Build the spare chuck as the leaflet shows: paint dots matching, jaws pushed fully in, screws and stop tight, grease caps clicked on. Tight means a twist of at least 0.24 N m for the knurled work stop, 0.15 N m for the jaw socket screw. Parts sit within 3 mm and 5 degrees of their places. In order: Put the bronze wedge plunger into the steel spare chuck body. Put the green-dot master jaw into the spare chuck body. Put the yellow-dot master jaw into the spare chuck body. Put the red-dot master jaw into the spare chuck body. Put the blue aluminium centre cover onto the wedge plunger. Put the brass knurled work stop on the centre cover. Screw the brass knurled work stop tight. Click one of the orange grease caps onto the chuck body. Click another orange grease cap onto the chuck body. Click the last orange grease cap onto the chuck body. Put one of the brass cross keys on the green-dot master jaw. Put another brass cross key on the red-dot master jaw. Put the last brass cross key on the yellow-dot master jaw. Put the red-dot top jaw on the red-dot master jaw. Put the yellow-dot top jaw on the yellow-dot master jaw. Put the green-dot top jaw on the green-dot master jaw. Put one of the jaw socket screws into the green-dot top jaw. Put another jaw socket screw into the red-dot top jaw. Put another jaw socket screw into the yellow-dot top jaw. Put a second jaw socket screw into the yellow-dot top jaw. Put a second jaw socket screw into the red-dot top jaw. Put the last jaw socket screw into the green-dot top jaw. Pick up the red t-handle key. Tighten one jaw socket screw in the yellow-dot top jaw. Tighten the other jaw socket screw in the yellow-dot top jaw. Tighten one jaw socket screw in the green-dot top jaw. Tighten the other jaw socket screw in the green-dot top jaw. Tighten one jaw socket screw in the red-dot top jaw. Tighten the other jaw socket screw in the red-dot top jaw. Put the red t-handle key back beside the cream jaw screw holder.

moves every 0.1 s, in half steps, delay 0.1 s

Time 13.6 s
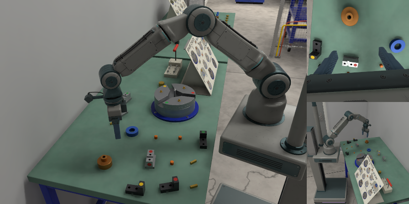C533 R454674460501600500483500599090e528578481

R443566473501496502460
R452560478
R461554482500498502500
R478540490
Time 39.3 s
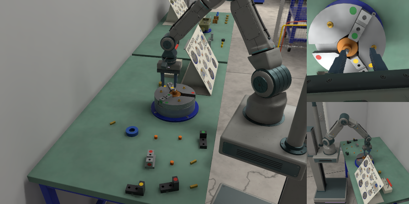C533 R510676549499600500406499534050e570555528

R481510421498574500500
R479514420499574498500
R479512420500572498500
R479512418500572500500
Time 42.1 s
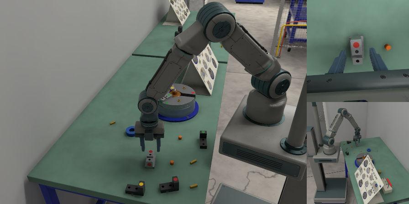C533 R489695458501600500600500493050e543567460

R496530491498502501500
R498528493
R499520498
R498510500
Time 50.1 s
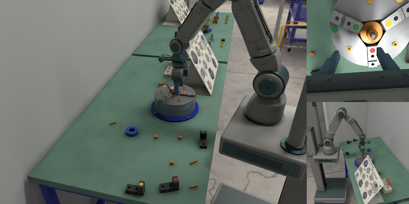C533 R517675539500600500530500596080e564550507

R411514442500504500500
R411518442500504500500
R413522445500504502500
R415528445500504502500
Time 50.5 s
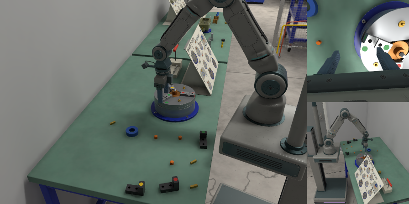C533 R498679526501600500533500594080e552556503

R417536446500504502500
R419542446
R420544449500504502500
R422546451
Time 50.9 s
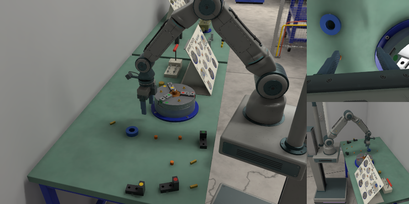C533 R481687514500600500535500594080e539567498

R427544453500504500500
R436542459
R461536476500502502500
R487530493
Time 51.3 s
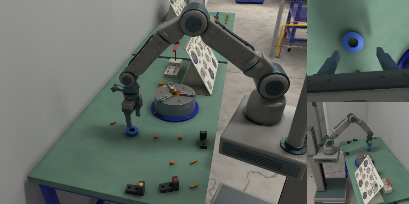C533 R466696504501600500538500593080e529578494

R500516500
hold
hold
hold
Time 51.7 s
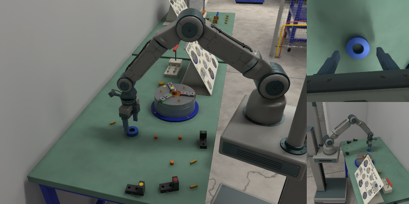C533 R465699504500600499538501592080e528579494

hold
R500506500
R500514500
R500522500
R500528500
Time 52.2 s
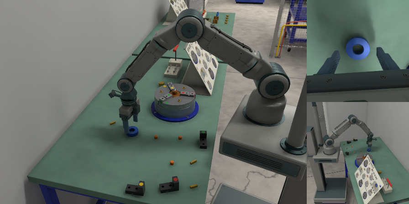C533 R465701504500600499538501592080e527580494

R502526500
R502518500
hold
R500502500
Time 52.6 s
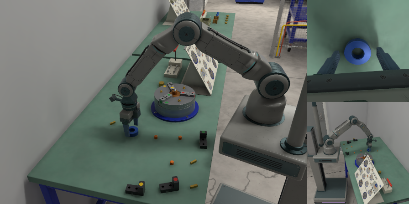C533 R466706504500600499538501592080e525583494

R500500500500500500460
R500500500500500500460
R500500500500500500460
R500500500500500500490
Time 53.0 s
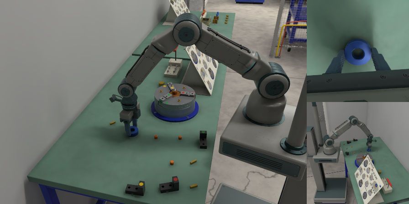C533 R465706504500600499538501592057e525583494

R500498500500500500490
R500486500500500500490
R503470503
R518452517
R537440534
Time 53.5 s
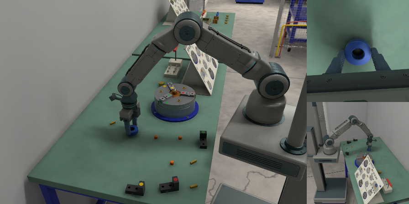C533 R466702504500600499538501592057e528579495

R554436549
R564438557
R567438560
R567438560
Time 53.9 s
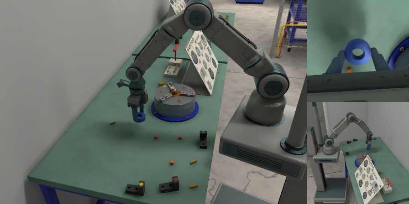C533 R478689515499600499538501592057e540566501

R569444563
R570450565
R574458566
R577468569
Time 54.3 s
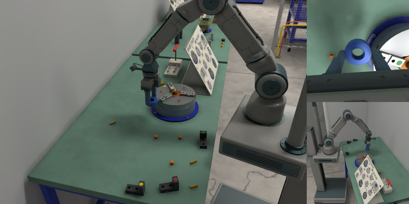C533 R491678528499600499538501592057e550558505

R579478572
R579486572
R575494569
R567502560
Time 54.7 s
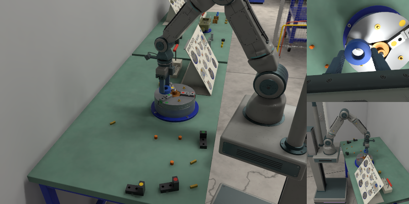C533 R509673545500600499538501592057e563552512

R545510542
R523514522
R508510508
hold
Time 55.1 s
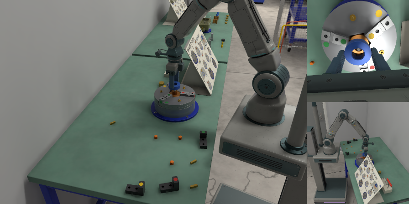C533 R518675553500600499538501592057e565552515

hold
hold
R500508498502500500500
R500518498
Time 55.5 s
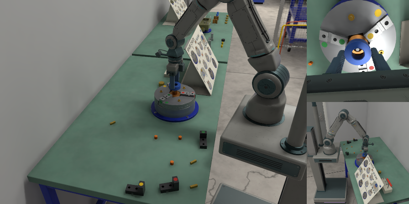C533 R518676553500600500538500592057e564552515

R500522498
R500520500
R500518500
R500518500
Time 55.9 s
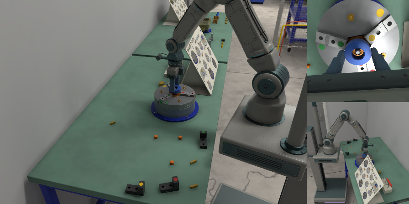C533 R518680553500600500538500592057e562554517

R500518500
R500516500
hold
hold
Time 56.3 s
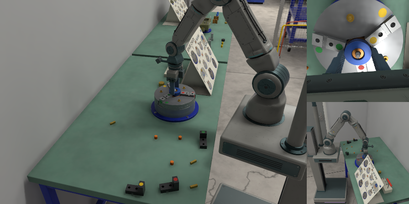C533 R518684553500600500538500592057e560556518

hold
R500500500500500500518
hold
hold
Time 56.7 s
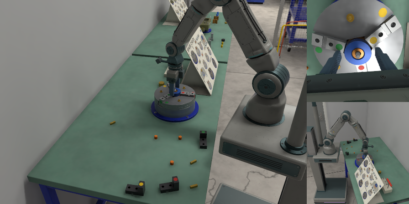C533 R518684553500600500538500592075e560556518

hold
R500494500
R500482500
R500464500
R500444502
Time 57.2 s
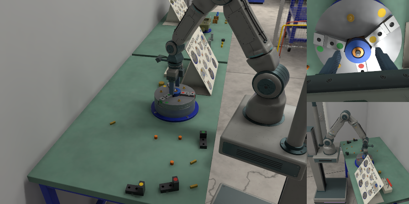C533 R518680553500600500538500592075e562554516

R497438522500496500500
R489446553500492500500
R480462579500490500500
R476476593500488500500
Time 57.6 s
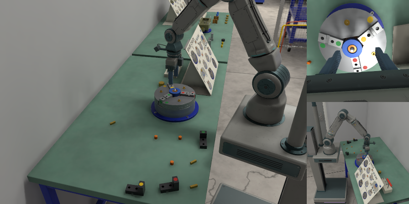C533 R516669561499600501535500594075e566552516

R475482597500486500500
R475482597500486500500
R475486597500486500500
R475492597500486500500
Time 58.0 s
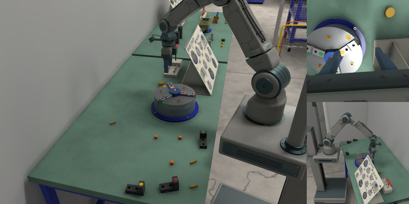C533 R510664582500600500525500597075e563558526

R475508597500488500480
R479530592502488500500
R482554580502488500500
R483570566502490500500
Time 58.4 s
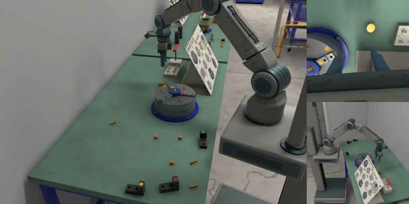C533 R505668602500600500515500599055e558571540

R485582552502494500500
R488586540502496500500
R494584525500496500500
R497578512
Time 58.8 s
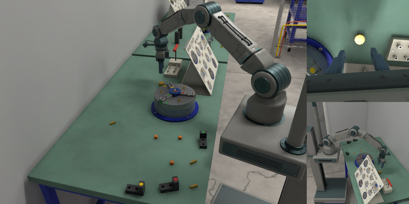C533 R502688613500600500510500600055e552591552

R499564504
R500542500
R500524498
hold
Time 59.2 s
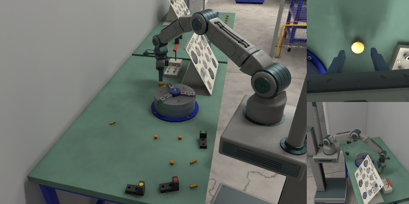C533 R502698613500600500510500600055e550596554

hold
hold
R500510502
R500520502
R500532500
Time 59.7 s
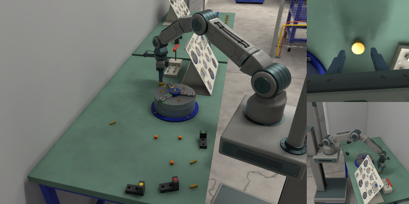C533 R502699613500600500510500600055e550597554

R500538500
R498534500
R500526502500500502460
R500512500501500502460
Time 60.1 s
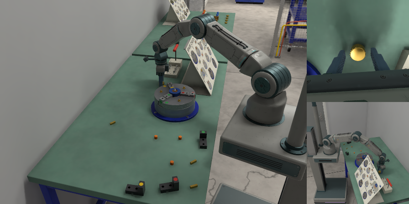C533 R502707613500600500510500600055e549602556

R502502500502500500460
R500500500500500500490
R500498500500500500490
R500486500500500500490
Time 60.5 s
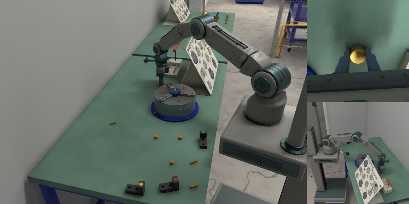C533 R501708614499600500510500600032e549602556

R500470498
R502442490500492500500
R505418481500480500500
R507402471500470500500
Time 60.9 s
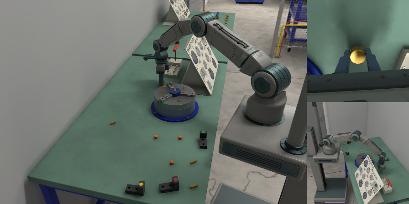C533 R502699612499600500505500600032e552593553

R509400463500466500500
R512398460500464498500e526420461
R513400456499458498500e529426460
R514414446498446500500e535430459
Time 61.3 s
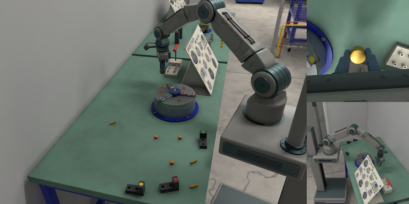C533 R504680606499600501483499599032e556580547

R516434436500436500500
R518460428500430500500
R519484424500428498500
R519500424500428500500
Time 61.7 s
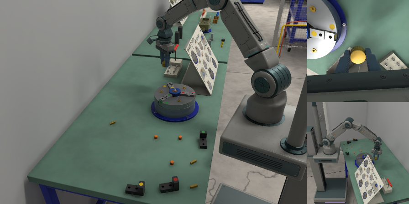C533 R508666590499600501435499576032e566563537

R519508424498428500500
R519512424498426500500
R519518426500426500500
R519522426500428500500
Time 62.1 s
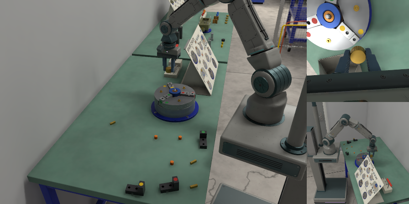C533 R512667576499600500407499537032e571558534

R519524426500428500500
R516524428500430500500
R517522434500436500500
R512520453500456500500
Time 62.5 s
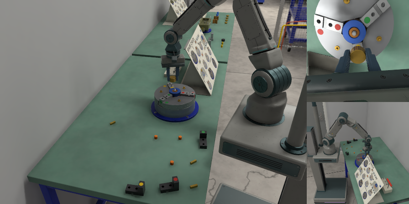C533 R517673558499600500403499477032e576554530

R506518477500476500500
R502512492
hold
hold
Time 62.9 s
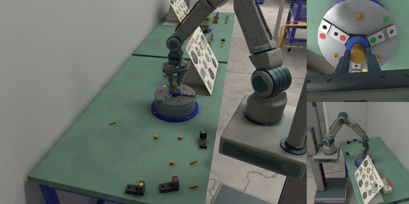C533 R518677553499600500408499461032e575554530

hold
R500504498
R503510497500500498500
R503512497
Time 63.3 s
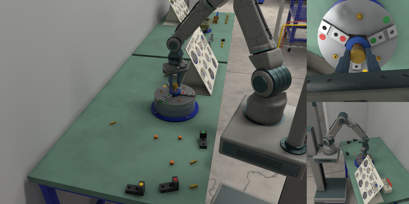C533 R518678553500600500408500462032e575555531

R500510498
R500508500
R500508500
hold
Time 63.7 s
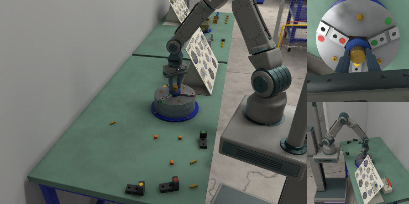C533 R518680553500600500408500461032e574556531

hold
R502504500500516500500
R502504500500536500500
R502504500500566500500
